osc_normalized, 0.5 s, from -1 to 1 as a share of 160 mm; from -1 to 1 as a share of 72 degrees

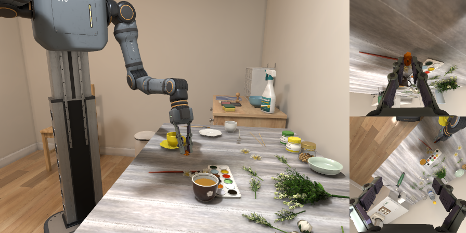R 606 5 1327, 0 0 -100, 0 100 0, 106. L 521 244 812, 39 -11 -92, 24 97 -1, 16. Camera 1106 -220 1110, -79 56 -24, 58 82 0

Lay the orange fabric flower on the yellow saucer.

[-0.004, 0.000, -0.002, 0.000, 0.000, 0.000, -1.00, -0.636, -0.026, -0.004, -0.001, 0.042, 0.285, 0.78]
